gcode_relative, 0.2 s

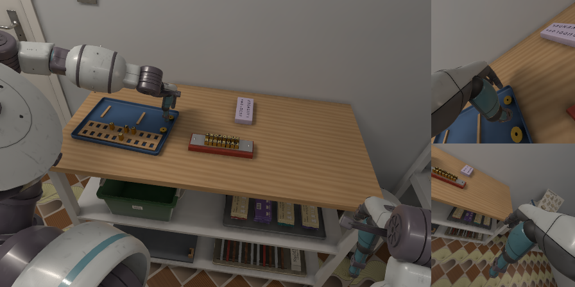R 469 -595 237, 0 0 -100, 100 0 0, 119, tips 21 -13 152, 30 130 154, 6 130 155. L 856 144 52, 4 0 -100, -97 -26 -4, 43, tips 21 -14 153, 21 -101 155, 9 -54 93. Base. Camera 20 -418 831, 67 27 -69, 43 -90 6

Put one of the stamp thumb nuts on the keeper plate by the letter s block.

T2 G91 G1 X0.0 Y0.1 Z-3.0 A0.0 B0.0 C0.0 S34.3
T2 M100 (thumb) 0.1 -7.0 0.0
T2 M100 (index) 0.0 7.5 0.0
